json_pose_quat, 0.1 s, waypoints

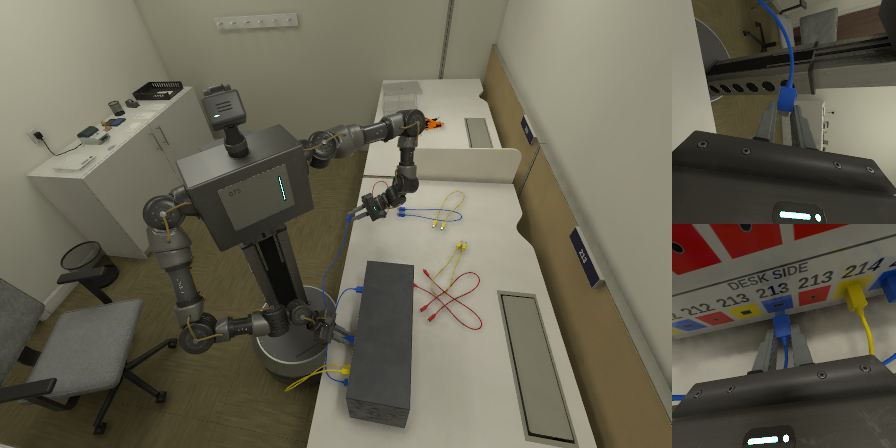R 465 71 43, 48 54 -69, 74 -67 0, 20. L 68 366 168, -36 -86 -37, -49 -16 86, 20. Base. Camera 924 -139 1127, -63 31 -71, 52 85 -9
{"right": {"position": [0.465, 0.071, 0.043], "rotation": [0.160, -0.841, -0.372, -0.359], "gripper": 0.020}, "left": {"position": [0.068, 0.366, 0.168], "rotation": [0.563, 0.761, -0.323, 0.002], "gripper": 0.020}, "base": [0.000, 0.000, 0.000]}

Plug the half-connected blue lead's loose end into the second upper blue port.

{"right": {"position": [0.481, 0.088, 0.043], "gripper": 0.000}, "left": {"rotation": [0.562, 0.763, -0.318, 0.005], "gripper": 0.000}}
